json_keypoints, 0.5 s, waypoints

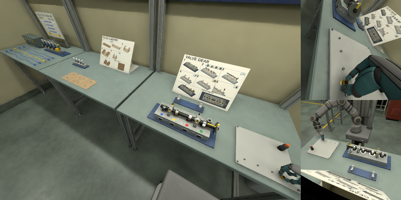R 387 -271 16, 1 0 -100, 67 75 1, 5, tips 13 27 105, 13 51 106, 5 37 62. Base. Camera 10 198 596, 62 35 -71, 49 -87 0
{"arm": {"points": [386.3, -270.7, 136.0, 379.0, -279.7, 15.9, 395.4, -261.4, 16.1], "thumb": [12.9, 26.6, 104.8], "index": [13.2, 50.6, 106.0], "middle": [5.5, 37.0, 61.9]}, "base": [0.0, 0.0, 0.000]}

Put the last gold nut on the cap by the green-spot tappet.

{"arm": {"points": [388.1, -270.7, 133.8, 380.9, -277.8, 13.9, 394.3, -262.9, 13.8], "thumb": [13.8, 39.4, 101.1], "index": [15.4, 37.5, 101.5], "middle": [5.5, 37.0, 58.9]}, "base": [0.0, 0.3, 0.000]}
